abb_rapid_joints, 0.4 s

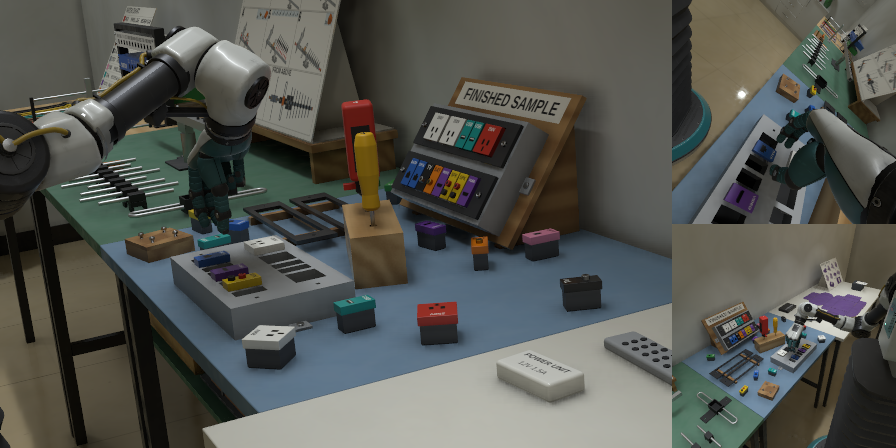R joints 8 30 103 64 -91 -58, 408 -276 102, 0 0 -100, 32 95 0, 33, tips 15 22 125, 24 71 126, 6 71 125, -10 40 66, -21 39 60. Torso joints 443. Base. Camera -455 -1461 455, 65 72 -25, 72 -69 -10
MoveAbsJ [7.6,29.8,103.4,64.1,-90.8,-58.3], vmax, fine, tool0;
g_MoveTo 33.4;
Set_thumb [14.7,22.4,124.7];
Set_index [24.0,71.0,125.5];
Set_middle [5.9,70.6,125.3];
Set_ring [-9.8,40.0,65.9];
Set_little [-21.0,38.8,59.6];
Set_torso [442.9];
Set_base [0.0,0.0,0.0];

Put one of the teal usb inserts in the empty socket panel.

MoveAbsJ [22.7,6.8,90.1,43.2,-100.6,-65.9], vmax, fine, tool0;
g_MoveTo 33.3;
Set_thumb [15.3,22.4,124.3];
Set_index [23.9,71.3,125.6];
Set_middle [5.9,71.1,125.4];
Set_ring [-9.8,40.1,65.6];
Set_little [-20.7,38.7,59.6];
Set_base [-0.2,0.1,0.0];
